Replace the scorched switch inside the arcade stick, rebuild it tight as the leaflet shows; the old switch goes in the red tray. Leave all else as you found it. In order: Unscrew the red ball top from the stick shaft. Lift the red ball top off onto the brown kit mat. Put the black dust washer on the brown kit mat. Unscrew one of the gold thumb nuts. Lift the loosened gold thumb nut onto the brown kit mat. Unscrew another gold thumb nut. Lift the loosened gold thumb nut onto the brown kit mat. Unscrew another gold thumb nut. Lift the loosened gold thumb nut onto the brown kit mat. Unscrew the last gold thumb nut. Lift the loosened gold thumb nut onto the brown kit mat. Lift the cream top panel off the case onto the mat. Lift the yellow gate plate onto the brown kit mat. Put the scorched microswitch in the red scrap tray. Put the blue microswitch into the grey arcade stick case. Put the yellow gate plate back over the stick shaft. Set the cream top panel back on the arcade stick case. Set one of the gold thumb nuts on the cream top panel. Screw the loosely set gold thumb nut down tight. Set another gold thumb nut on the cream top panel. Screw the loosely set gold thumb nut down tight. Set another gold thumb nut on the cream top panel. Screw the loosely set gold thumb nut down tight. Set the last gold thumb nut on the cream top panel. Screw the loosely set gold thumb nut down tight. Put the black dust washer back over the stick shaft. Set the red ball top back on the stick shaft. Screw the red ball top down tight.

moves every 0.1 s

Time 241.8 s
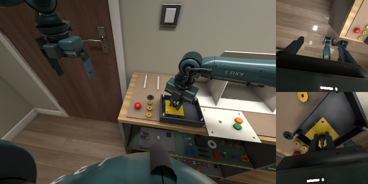C545 R543599325500600500578500438022e606536284 L445559328500600501599500484110e393494274

R500503500
R500505500
R500505500
R500504500
R500504500
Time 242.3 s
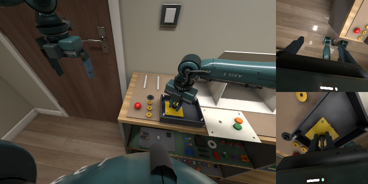C545 R542601325500600500578500438022e606537284 L445559328500600501599500484110e393494274

hold
hold
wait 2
R500501500500500500515
R500501500500500500514
hold
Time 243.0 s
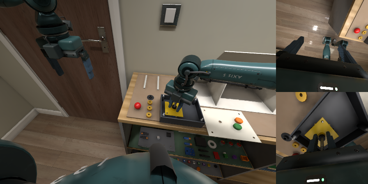C545 R543602325500600500578500438032e606537284 L445559328500600501599500484110e393494274

hold
hold
hold
R500488500e499491500
R500475500
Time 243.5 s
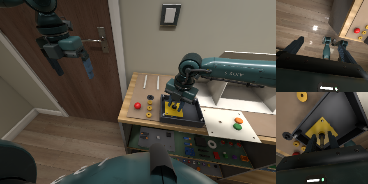C545 R543598325500600500578500438036e606536284 L445559328500600501599500484110e393494273

R500465501
R501462500
R508463498
R517469494499501500504
R532486489
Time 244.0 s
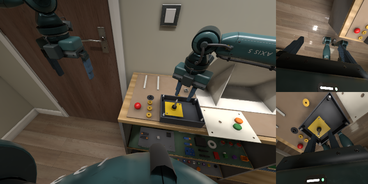C545 R548580323500600500578500437040e609527281 L445559328500600501599500484110e393494274

R545504485500501499500
R551514483500501499500e534507463
R551517483500501500500
R551517483500502500500
R551517483499502499500
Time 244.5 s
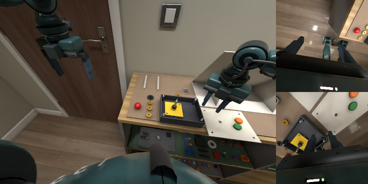C545 R576588314500600500576500435040e626532260 L445559328500600501599500484110e393494274

R551517483
R551517483500501499500
R549517484500502499500
R544517485
R532518489
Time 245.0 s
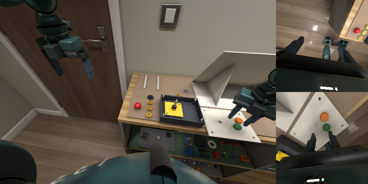C545 R603597305501600500575499434040e635538239 L445559328500600501599500484110e393494274

R519517494500501499500
R508510498
hold
hold
hold
R499507500
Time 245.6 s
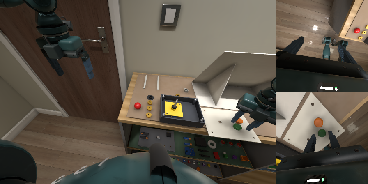C545 R606601304502600500574498433040e636540236 L445559328500600501599500484110e393494274

R499514500
R500513500
R501508500e500498501
R500504500
hold
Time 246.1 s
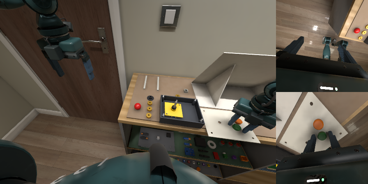C545 R606607304502600500574498433040e635541236 L445560328500600501599500484110e393494274

hold
R500499500500500500460
hold
hold
hold
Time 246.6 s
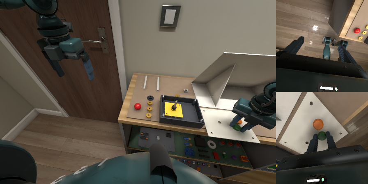C545 R606607304502600500574498433026e635541236 L445560328500600501599500484110e393495274

hold
hold
R500487500
R499472500
R497462501
R491459503
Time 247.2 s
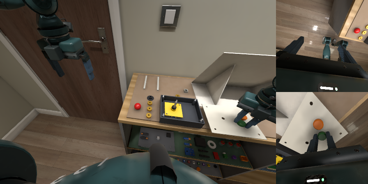C545 R605597304502600500574498433026e636539236 L445560328500600501599500484110e393495274

R475463508
R459470512e492486530
R449477515e488485538
R446480515500501501500e484486541
R445481515e480484542
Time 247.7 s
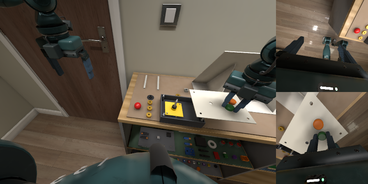C545 R583580310502600499574498433026e630531253 L445559328500600501599500484110e393494273

R445482516e476484542
R447485516501500502500e474485538
R452490514
R470503508
R487517503
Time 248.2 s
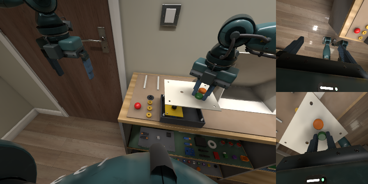C545 R557575317501600500574500432026e617525272 L445559328500600501599500484110e394494274

R497524501
R499522500
R500513500
hold
hold
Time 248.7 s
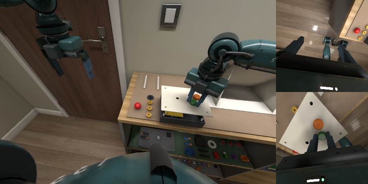C545 R556583318500600500574500432026e617529273 L445559328500600501599500484110e393494274

hold
R500504500
R500510500
R500513499
R500514500
R500514500
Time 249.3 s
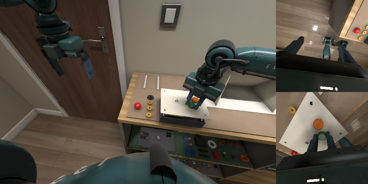C545 R556589318500600500574500432026e617531273 L445559328500600501599500484110e393494274

R500512500
R500507500
hold
R500500500
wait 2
R500501500
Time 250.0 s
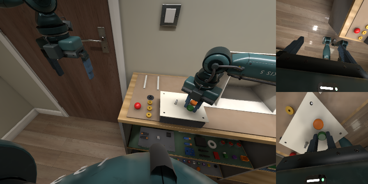C545 R556592318500600500574500432026e617533273 L445559328500600501599500484110e393494274

R500503500
R500504500
R500504500
R500505500
R500505500
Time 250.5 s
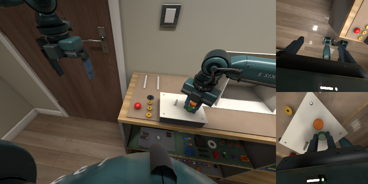C545 R556594318500600500574500432026e617534273 L445559328500600501599500484110e393494274

R500504500
R500504500
hold
hold
R500501500500500500515
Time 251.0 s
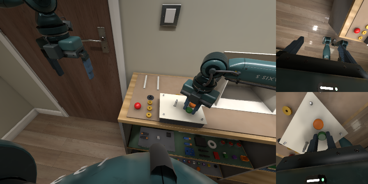C545 R556596318500600500574500432026e617534274 L445559328500600501599500484110e393494274

R500501500500500500514
hold
hold
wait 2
R500487500
R500473501
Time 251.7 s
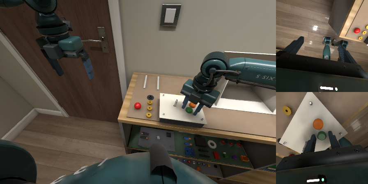C545 R556594318500600500574500432040e617534273 L445559328500600501599500484110e393494274

R500465506500497500500e497482500
R500466514500492500493
R498483531500482500500
R498502548500474500500
R498515555500470500500
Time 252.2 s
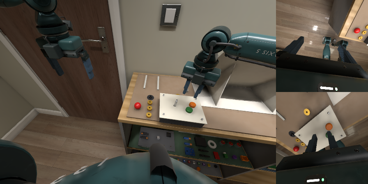C545 R556582331500600500588500453033e611529279 L445559328500600501599500484110e393494274

R498521553500470500500
R499530539500478500500
R499537524501487500500
R500535512501493500500
R500528503
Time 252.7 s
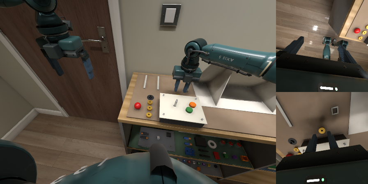C545 R555598349499600499599500487033e600538289 L445559328500600501599500484110e393494273

R500516500501500499500
R500506500
R500501500
hold
hold
hold
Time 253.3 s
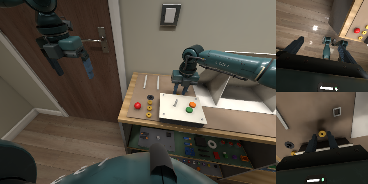C545 R555602349500600500599500487033e600540289 L445559328500600501599500484110e393494274

R500506500
R501512500
R501512500
R500507500
R499503500
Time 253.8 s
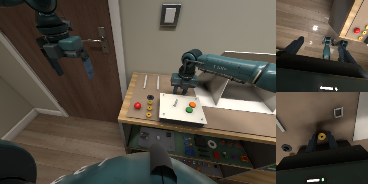C545 R555607349500600500599500487033e599542289 L445559328500600501599500484110e393494274

hold
hold
R500500500500500500487
hold
hold
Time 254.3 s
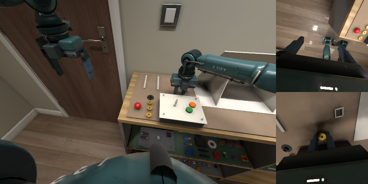C545 R555607349500600500599500487024e599542289 L445559328500600501599500484110e393494274

hold
hold
R500500500500500500494
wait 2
R500489500e502492499
R500477500e501485499
R501468499
R503465497500499500500
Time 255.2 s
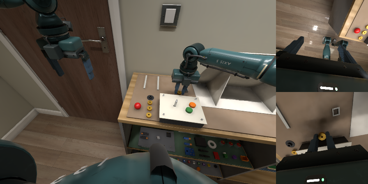C545 R555601349500600500599500487024e600537289 L445559328500600501599500484110e393494274

R511468489500494500500
R521476479499490500500
R528488473499487501500
R530499471500486501500
R522508478500490500500
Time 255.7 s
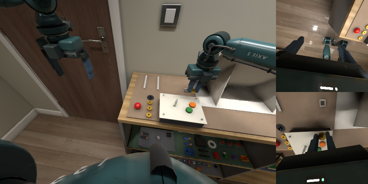C545 R566588338500600501600500506024e613533278 L445559328500600501599500484110e393494274

R512512487499494500500
R505510495
hold
hold
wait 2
R500501500
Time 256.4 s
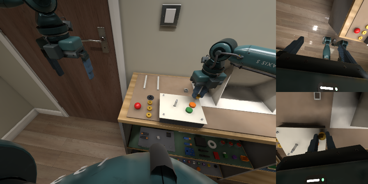C545 R570592334500600500599500511024e616535275 L445559328500600501599500484110e393494274

R500503499
R500505499
R500505500
R500504500
R500504500
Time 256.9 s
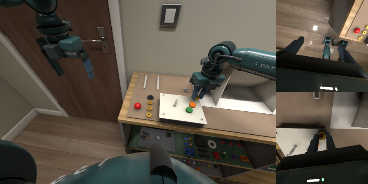C545 R570594334500600500599500511024e616536275 L445559328500600501599500484110e393494274

hold
hold
hold
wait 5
R500500500500522500500
R500500500500543499500
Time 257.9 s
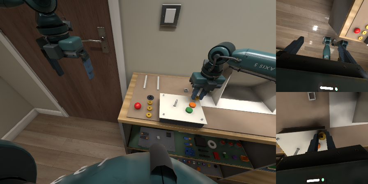C545 R570595334500600500599500488024e616536275 L445559328500600501599500484110e393494274

R500500500500550499500
R500500500500551499500
R500500500500551500500
R500500500500551500500e499496501
R500500500500552499500
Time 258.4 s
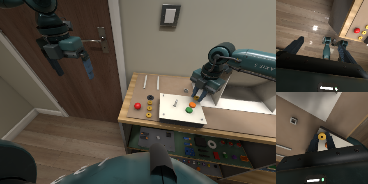C545 R570595334500600500555500416024e616536275 L445559328500600501599500484110e393494274

R500500500500552499500
R500500500500551500500
R500500500500551500500
R500500500500551500500
R500500500500551500500e499497501
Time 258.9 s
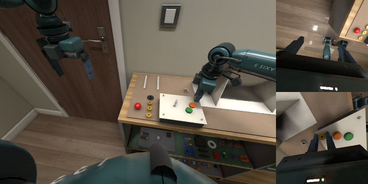C545 R570595334500600500461500408024e617536275 L445559328500600501599500484110e393494274

R500500500500552500500
R500500500500552500500
R500500500499551500500
R500500500500547500500e499495500
R500500501500530500500
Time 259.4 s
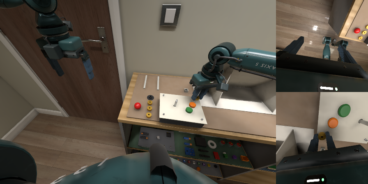C545 R570595334500600500402500479024e616534274 L445559328500600501599500484110e393494274

hold
hold
hold
R500500500500500500515
R500500500500500500507
hold
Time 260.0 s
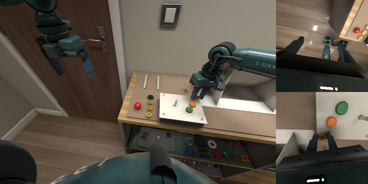C545 R570594334500600500401500489032e616533275 L445559328500600501599500484110e393494273

hold
R501500500500496500500
R501500500500478500500
R500500500500459500500
R500500500500451500500
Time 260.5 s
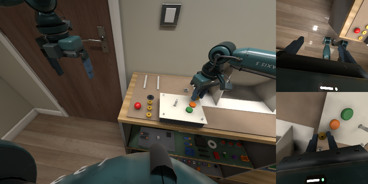C545 R570594334500600500410500457031e616534275 L445559328500600501599500484110e393494273

R499500500500449500500
R500500500500449500500
R500500500500448501500e501500499
R500500500500448501500
R500500500500449500500
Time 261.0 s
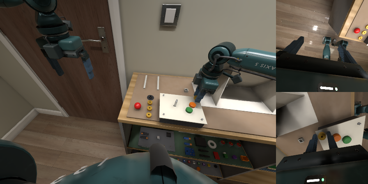C545 R570595334500600500485500401031e616535275 L445559328500600501599500484110e393494274

R500501500500449500500
R500500500500449500500
R500500500500449501500e500499500
R500500500500449501500
R500500500500449500500
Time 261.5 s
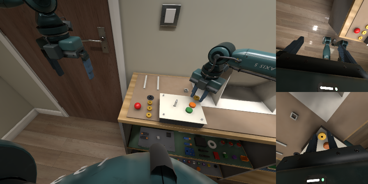C545 R570595334500600500574500432031e617536275 L445559328500600501599500484110e393494274

R500500499500449500500
R500500500500449500500
R500500500500452500500
R499500500500470500500
hold
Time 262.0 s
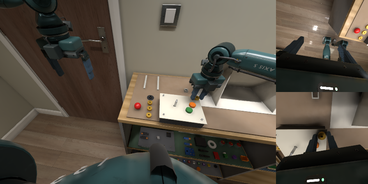C545 R570595334500600500600500510031e617537275 L445559328500600501599500484110e393494274

R500500500500499500500
R500500500500500500489
hold
hold
R500500500
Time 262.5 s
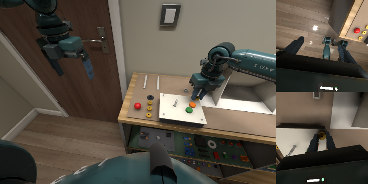C545 R570595334500600500599500511024e617537275 L445559328500600501599500484110e393494274

R500500500500504500500
R500500500500522500494e500497500
R500500500500541500500
R500500500500549500500
R500500500500551500500
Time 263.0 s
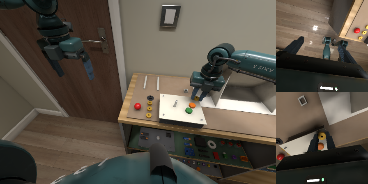C545 R570596334500600500592500461024e617537275 L445560328500600501599500484110e393495274

R500500500500552500500e500495499
R500500500500551500500
R501500500500551499500
R501500500500551500500
R501500500500552500500
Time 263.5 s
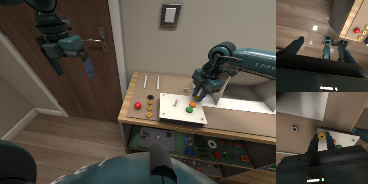C545 R570594334500600500518500402024e617535274 L445559328500600501599500484110e393494273

R501500500499552499500
R501500499499551499500
R501500499500551500500
R501500499500552500500e500497500
R501500499499552499500
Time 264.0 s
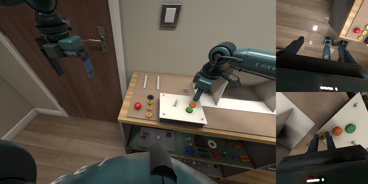C545 R570595334499600501428500431024e617535274 L445559328500600501599500484110e393494273

R500500499499551499500
R500500499499548500500
R500500499500530500500
hold
hold
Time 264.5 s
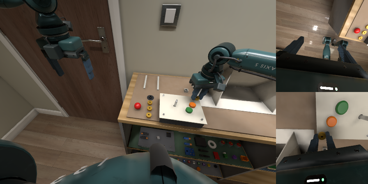C545 R570595334500600501401500489024e617535274 L445559328500600501599500484110e393494274

hold
R500500499499500500514
R500500499499500500507
R500500499500499500500
hold
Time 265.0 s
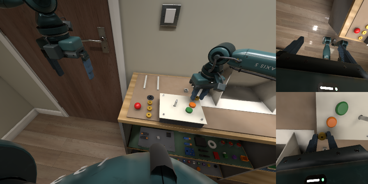C545 R570595334500600500401500489031e617535274 L445559328500600501599500484110e393494274

R500500500500488500500
R500500500500467500500e498497502
R500500500500453500500
R500500500500450500500
R500500500500449500500
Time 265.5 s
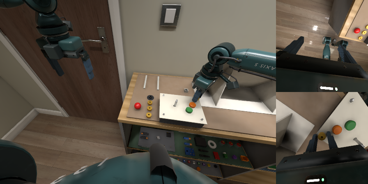C545 R570595334500600500432500427031e616534275 L445559328500600501599500484110e393494274

R500500500500448501500
R500500500500448501500
R500500500500449500500
R500500500500449500500e499498501
R500500500500449500500
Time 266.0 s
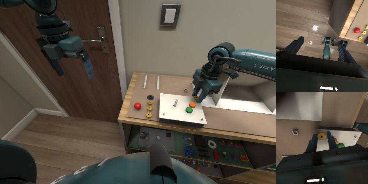C545 R570595334500600500514500401031e616535275 L445559328500600501599500484110e393494274

R500500500500449500500
R500501500500448501500
R500500500500448501500
R500500500500449500500
R500500500500449500500e499498501
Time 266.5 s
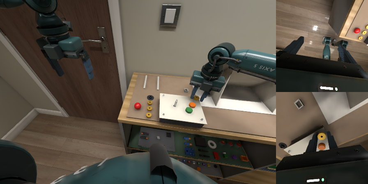C545 R570595334500600500594500466031e617537275 L445559328500600501599500484110e393494274

R500500500500449500500
R500499500500461500500
R500500500500481500500
hold
hold
R500500500500501500489
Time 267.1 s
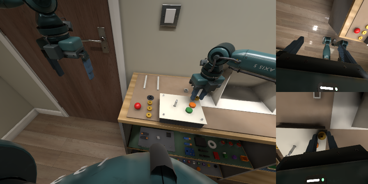C545 R570595334500600500599500512031e617537275 L445559328500600501599500484110e393494274

hold
hold
hold
R500500500500512500500
R500500500500532500494
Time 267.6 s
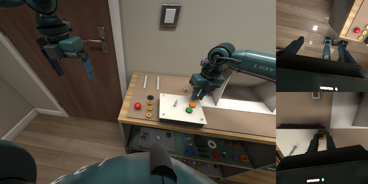C545 R570595334500600500600500504024e617537275 L445559328500600501599500484110e393494274

R500500500500546500500
R500500500500551500500
R500500500500552500500e499496501
R500500500500551500500
R501500500500551500500
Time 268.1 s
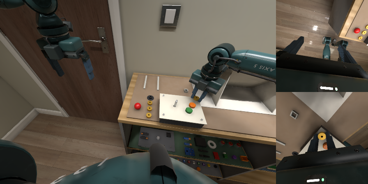C545 R570596334500600500562500422024e617536275 L445560328500600501599500484110e393494274

R501500500500552500500
R501500500500552499500
R501500500499551499500
R501500499499551500500e500496499
R501500499500551500500
